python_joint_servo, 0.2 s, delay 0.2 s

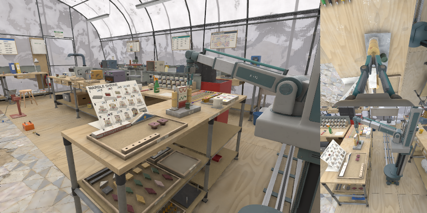R joints 13 103 140 140 0 -103 -99, 751 -162 1095, 0 0 -100, -100 7 0, 9. Torso joints 661. Base. Camera -16 1086 1294, 64 -72 -27, -75 -66 0
arm.servo_j([0.225, 1.805, 0.140, 0.140, -0.004, -1.802, -1.723])
arm.gripper.move(0.009)
torso.move(0.661)
base.move(0.000, 0.000, 0.000)

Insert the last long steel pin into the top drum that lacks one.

arm.servo_j([0.225, 1.788, 0.138, 0.138, -0.004, -1.785, -1.723])
arm.gripper.move(0.000)
